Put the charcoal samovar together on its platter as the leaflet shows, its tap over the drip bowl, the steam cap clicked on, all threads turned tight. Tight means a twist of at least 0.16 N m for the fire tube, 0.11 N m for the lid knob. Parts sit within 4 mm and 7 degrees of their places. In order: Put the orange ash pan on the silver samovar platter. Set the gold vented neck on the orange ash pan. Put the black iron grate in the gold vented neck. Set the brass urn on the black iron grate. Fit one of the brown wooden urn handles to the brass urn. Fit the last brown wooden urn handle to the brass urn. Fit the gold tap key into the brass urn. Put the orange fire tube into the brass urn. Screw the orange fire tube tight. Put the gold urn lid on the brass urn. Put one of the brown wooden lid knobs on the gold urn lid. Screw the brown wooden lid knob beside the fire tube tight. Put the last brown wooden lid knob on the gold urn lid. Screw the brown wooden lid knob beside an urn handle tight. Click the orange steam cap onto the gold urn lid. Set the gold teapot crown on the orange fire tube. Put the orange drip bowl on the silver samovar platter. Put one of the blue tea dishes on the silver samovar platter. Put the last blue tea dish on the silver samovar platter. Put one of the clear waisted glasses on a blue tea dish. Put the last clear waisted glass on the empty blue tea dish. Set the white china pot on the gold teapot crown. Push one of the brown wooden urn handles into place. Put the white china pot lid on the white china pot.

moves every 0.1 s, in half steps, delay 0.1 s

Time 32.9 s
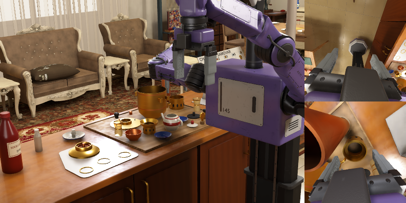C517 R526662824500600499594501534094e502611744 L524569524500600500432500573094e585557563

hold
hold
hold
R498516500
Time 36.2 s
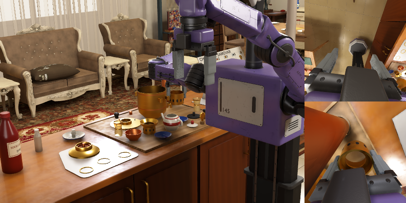C517 R525669824500600500594500534083e502611744 L524569524500600500432500573094e585557563

R513394429500496500500
R518428396500494500500
R522464368500494500500e418448420
R525488352498494500500
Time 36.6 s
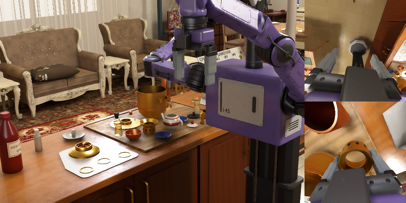C517 R527651817500600501593500536083e495605739 L524569524500600500432500573094e585557563

R526502346498494498500
R524508344496492498500
R518508344496492498500
R508508345496492498500
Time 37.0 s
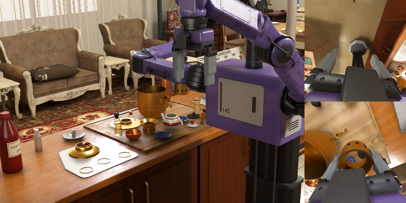C517 R530650794500600501592500539083e483598724 L524569524500600500432500573094e585557563

R492506346498492500500
R474506350498490500500
R455504355498490500500
R437504360498490498500
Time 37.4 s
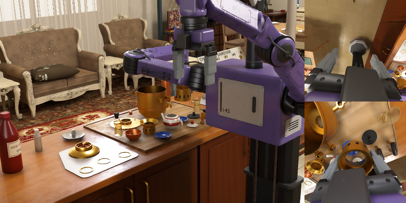C517 R530651771499600501590500543083e475595707 L524569524500600500432500573094e585557563

R420502372498490498500e485490327
R405502383498490500500e500492321
R394500394498490500500e516496322
R384500403498490500500e533494329
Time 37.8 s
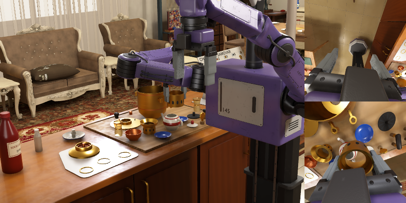C517 R519652751500600501588500548083e472593681 L524569524500600500432500573094e585557563

R379498409498490500500e546492342
R375498413498490500500e555490357
R373498415498488502500e562484373
R373496415498488502500e566482389
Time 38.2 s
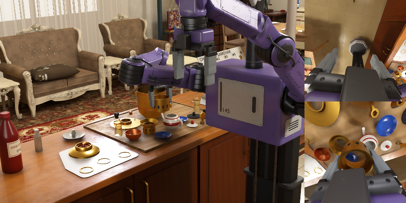C517 R501652737500600500585499552083e478593656 L524569524500600500432500573094e585557563

R373496415500490502500e565486407
R373496413500490500500e562488421
R373496415500490500500e553490438
R371498414498490500500e546488450
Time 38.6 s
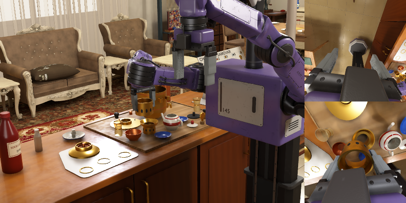C517 R482651724500600500582500557083e487591640 L524569524500600500432500573094e585557563

R371496414498490502500e537490465
R371496414498490502500e528492474
R371496416500490502500e521494482
R371496416500490502500e511494491
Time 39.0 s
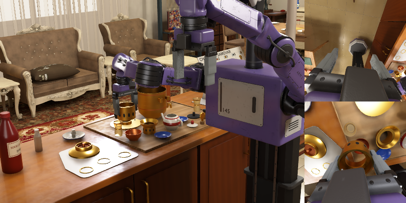C517 R462651711501600500579500561083e494590633 L524569524500600500432500573094e585557563

R371496416500490502500e504496498
R371496414500490502500e494496506
R373496413498490502500e487498513
R375500417498490502500e479502520
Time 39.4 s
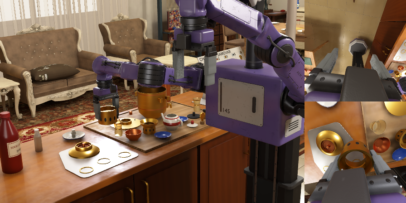C517 R443651698501600500576499565083e495590633 L524569524500600500432500573094e585557563

R386516424498490502500e474512522
R401536435500492502500
R430554453
R458560471
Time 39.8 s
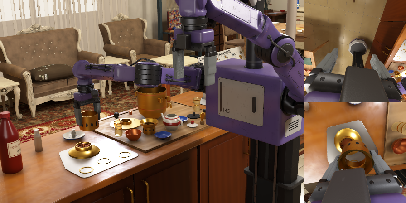C517 R425653686501600500572499569083e491591636 L524569524500600500432500573094e586557563

R481552487
R494538496
hold
R500508500
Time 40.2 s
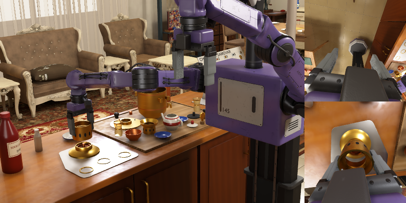C517 R420662682500600500572500570083e489595637 L524569524500600500432500573094e586557563

hold
hold
hold
hold
R502500500
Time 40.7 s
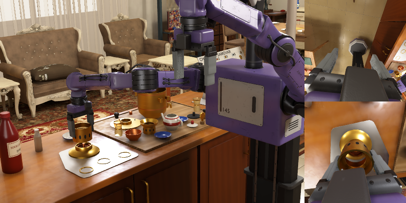C517 R419664682500600500572500570083e489596637 L524569524500600500432500573094e586557563

R502504500e500510498
R502510500
R502512498
R502512498
R502514500
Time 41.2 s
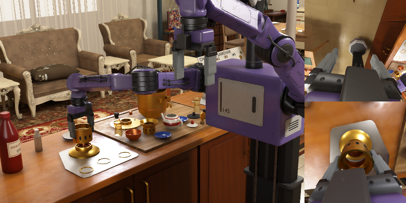C517 R420665682500600500572500570083e489597636 L524569524500600500432500573094e585557563

R504514500
R504514500
R502514500
R502514500
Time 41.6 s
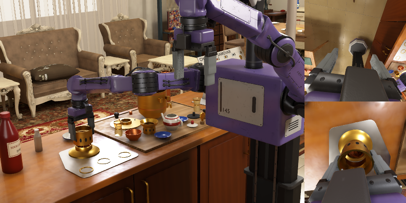C517 R420667682500600500572500570083e489599636 L524569524500600500432500573094e585557563

R502514500
R502512500
R502512500
R500512500
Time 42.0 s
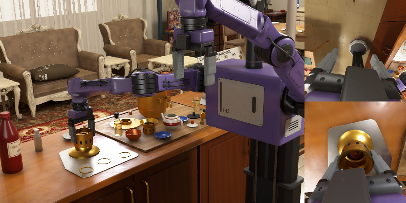C517 R420670682500600500572500570083e489600636 L524569524500600500432500573094e585557563

R500514500
R500514500
R500514500
R502512500e500514498
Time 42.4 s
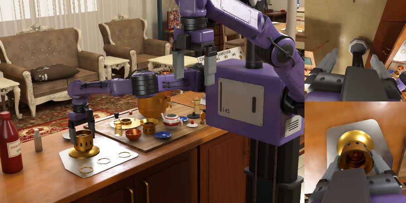C517 R420672682500600500572500570083e488601636 L524569524500600500432500573094e585557563

R502510500
R502510500
hold
hold
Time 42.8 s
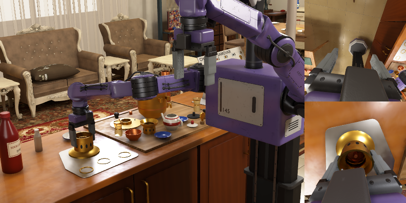C517 R420674682500600500572500570083e488602636 L524569524500600500432500573094e585557563

hold
hold
hold
R500504500500500500510
R500504500500500500509
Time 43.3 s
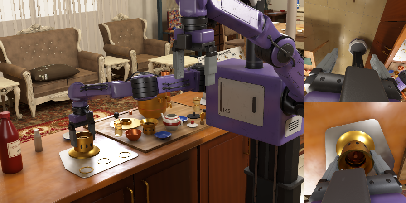C517 R420674682500600500572500570084e488603636 L524569524500600500432500573094e585557563

R500502500
hold
R502494500
R502478500
R500456500
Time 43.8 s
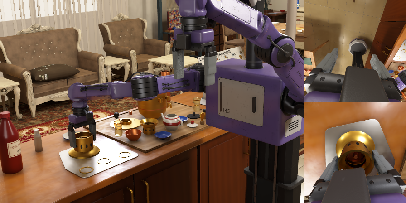C517 R420675682500600500572500570092e488603636 L524569524500600500432500573094e585557563

R500430500
R502414502500500500496e508456499
R513420509
R528436520500500500496
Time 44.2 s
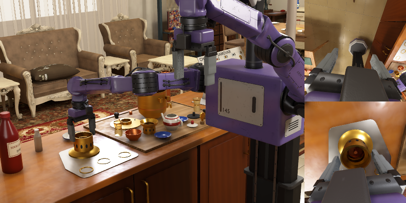C517 R420666682500600500572500570088e489598636 L524569524500600500432500573094e585557563

R551462542
R575484560500502500496e515490487
R598498579e513498487
R611504590500502498496e509506489
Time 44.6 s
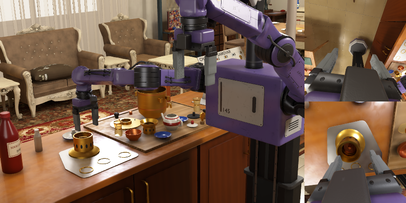C517 R426658687499600500572501570080e491593635 L524569524500600500432500573094e585557563

R620508595500502498500e502506496
R622508597500502498496e494506504
R624508599500504498500e487508511
R624508599500504500496e479508520
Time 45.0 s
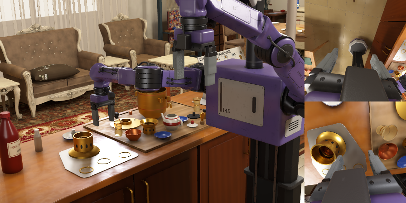C517 R443659701499600499573501569072e492594634 L524569524500600500432500573094e585557563

R624508599e470512530
R624508599502504500496e465512537
R624508599e456516554
R624508599502504498496e451518562
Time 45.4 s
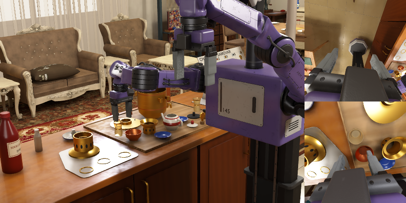C517 R462660716499600499574501567064e488595638 L524569524500600500432500573094e585557563

R624508599e444520581
R624508599500504498496e441522597
R624508599e442520609
R624508599502504500496e447522622
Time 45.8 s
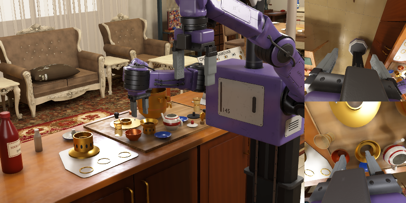C517 R481661732499600499575501566056e480598649 L524569524500600500432500573094e586557563

R624508599e454524632
R624506599502502500496e463522645
R624508599500502498500e474522656
R624506599500504498496e486522664
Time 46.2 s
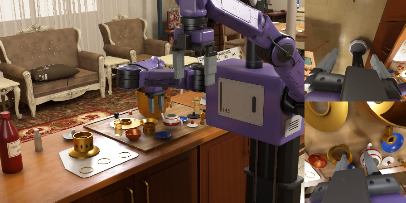C517 R500663747499600500576501565048e472601669 L524569524500600500432500573094e585557563

R624508599e503520666
R624508601502504500496e517520665
R624508601
R622508599502502500496
